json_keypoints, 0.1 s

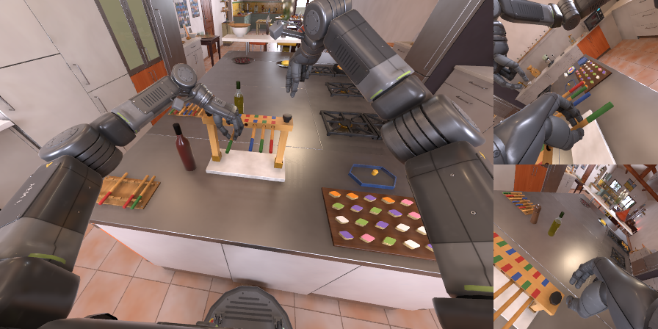R 656 -112 384, 0 0 -100, 100 5 0, 20, tips 15 29 124, 24 64 125, 7 65 126, -10 40 66, -21 39 60. L 555 88 262, 0 -19 -98, 9 98 -19, 7, tips 15 -36 124, 24 -58 125, 6 -58 125, -10 -42 56, -22 -42 51. Base. Head 4 45. Camera 76 6 604, 70 4 -71, 6 -100 0
{"right": {"points": [656.4, -111.9, 504.2, 635.8, -113.1, 384.3, 676.0, -110.9, 384.2], "thumb": [15.2, 29.3, 124.4], "index": [23.7, 64.4, 124.8], "middle": [6.5, 64.6, 125.6], "ring": [-9.9, 40.2, 66.2], "little": [-21.4, 39.1, 59.8]}, "left": {"points": [555.2, 110.8, 379.5, 556.5, 101.2, 259.1, 554.0, 74.6, 264.3], "thumb": [15.1, -35.8, 123.9], "index": [23.9, -58.0, 124.9], "middle": [6.0, -58.0, 125.2], "ring": [-9.7, -42.4, 56.1], "little": [-22.0, -41.7, 50.9]}, "base": [0.0, 0.0, 0.000], "head": [0.063, 0.786]}

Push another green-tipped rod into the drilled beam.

{"right": {"points": [656.6, -112.1, 504.1, 636.1, -113.2, 384.2, 676.1, -111.0, 384.0], "thumb": [14.8, 28.9, 124.6], "index": [23.7, 64.6, 124.9], "middle": [6.5, 64.8, 125.4], "ring": [-10.0, 40.4, 66.0], "little": [-21.0, 38.5, 59.4]}, "left": {"points": [561.9, 109.5, 379.3, 562.9, 96.4, 259.6, 561.0, 76.8, 263.4], "thumb": [16.1, -49.0, 119.4], "index": [22.9, -52.7, 123.1], "middle": [6.3, -53.0, 122.2], "ring": [-9.8, -42.5, 55.9], "little": [-21.4, -40.9, 51.6]}, "head": [0.060, 0.786]}
